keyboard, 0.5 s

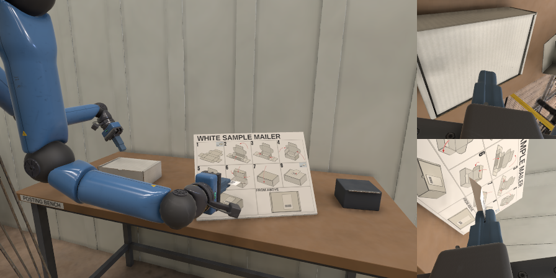R 44 275 649, 48 11 87, 4 -99 11, 0. L -416 299 1130, 54 79 -29, 70 -61 -38, 0. Base. Camera 1296, 0 22 98, 100 1 0

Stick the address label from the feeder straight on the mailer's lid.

R> a24 r61 w49 i12 q7 l9 x1 L> d20 r7 w7 i13 j13 z16
